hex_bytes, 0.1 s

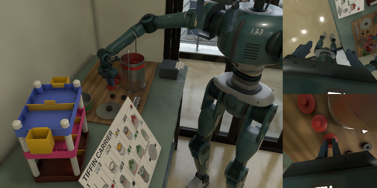R -184 873 1279, 9 98 17, 86 1 -52, 15. L 235 329 835, 0 100 0, -66 0 75, 110. Base. Camera 916, 0 60 80, 100 1 0

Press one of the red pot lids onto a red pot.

83C7EC6F2800800800FFF800800800800800800000800800800
